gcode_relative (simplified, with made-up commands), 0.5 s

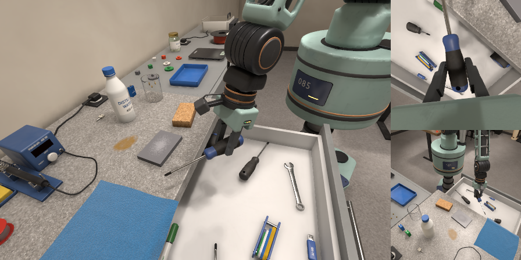R 604 142 203, 25 1 -97, 4 -100 0, 32. Camera 767 415 536, -26 -72 -64, -91 40 -8

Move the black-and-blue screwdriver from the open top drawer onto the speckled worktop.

G91 G1 X79.0 Y-16.5 Z-1.4 A0.0 B-0.2 C-20.9 S0.6
